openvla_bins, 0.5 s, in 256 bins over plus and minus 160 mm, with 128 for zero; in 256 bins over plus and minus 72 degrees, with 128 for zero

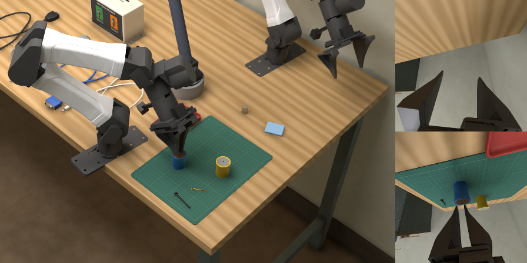R -50 43 1610, 43 86 26, 67 -50 54, 14. L 399 -167 1759, 37 92 13, 92 -38 13, 75. Camera 1256, 5 -69 -72

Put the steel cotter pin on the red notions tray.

130 128 132 130 128 127 48 128 128 128 128 128 128 255
